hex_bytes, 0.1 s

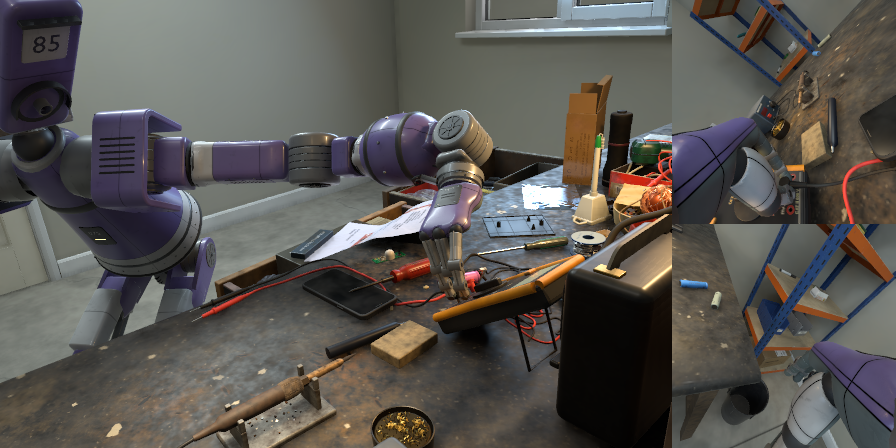R -615 316 606, 0 100 0, -16 0 -99, 96, tips 15 -12 123, 21 106 124, 4 106 125, -13 107 122. L 124 363 640, 12 93 -34, 52 23 82, 0, tips 14 -37 123, 17 -55 125, 6 -44 66, -12 -79 121. Camera 421, -3 37 93, 100 9 0

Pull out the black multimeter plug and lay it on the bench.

80080080080080080000080080080080080080080080080080080080080B7F98027EE789802FFF800800800800800800800800800800800800
